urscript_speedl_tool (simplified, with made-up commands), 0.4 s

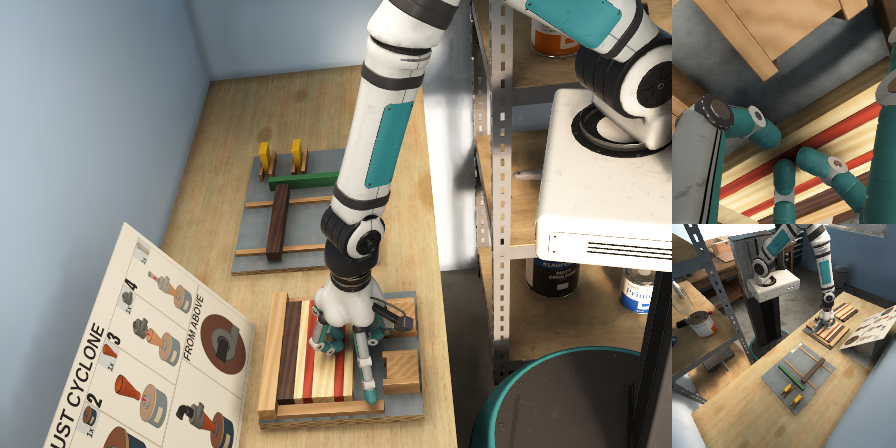R -116 943 780, -16 99 1, -99 -16 3, 20, tips 0 -18 133, 110 -36 132, 11 15 133, -10 15 133, -111 -36 131. Base. Camera 985, -9 66 75, 99 14 0

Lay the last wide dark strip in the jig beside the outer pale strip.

speedl(in_tool([-0.007, 0.010, -0.028, 0.00, 0.00, 0.00]), a=5)
rq_move(212)
set_thumb([0.000, -0.013, 0.000])
set_index([0.006, -0.001, -0.007])
set_middle([0.006, 0.012, 0.000])
set_ring([-0.008, 0.011, 0.000])
set_little([-0.004, -0.001, -0.005])
set_base([0.000, 0.000, 0.000])
